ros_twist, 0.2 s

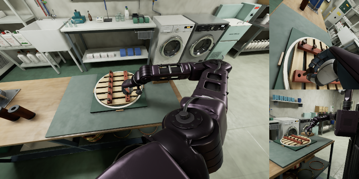R 392 -218 124, 0 0 -100, 86 51 0, 10, tips 12 28 104, 20 52 105, 6 51 105, -8 35 47, -18 35 43. Base. Head -38 52. Camera 110 -49 570, 49 -38 -78, -62 -78 0

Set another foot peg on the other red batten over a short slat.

twist: {linear: {x: -0.004, y: 0.018, z: -0.017}, angular: {x: -0.02, y: 0.01, z: 0.02}}
gripper: {position: 0.000}
thumb: {thumb_x: 0.000, thumb_y: 0.000, thumb_z: 0.000}
index: {index_x: 0.000, index_y: 0.000, index_z: 0.000}
middle: {middle_x: 0.000, middle_y: 0.000, middle_z: 0.000}
ring: {ring_x: 0.000, ring_y: 0.000, ring_z: 0.000}
little: {little_x: 0.000, little_y: 0.000, little_z: 0.000}
cmd_vel: {linear: {x: 0.000, y: 0.000}, angular: {z: 0.00}}
head: {pan: 0.00, tilt: 0.00}
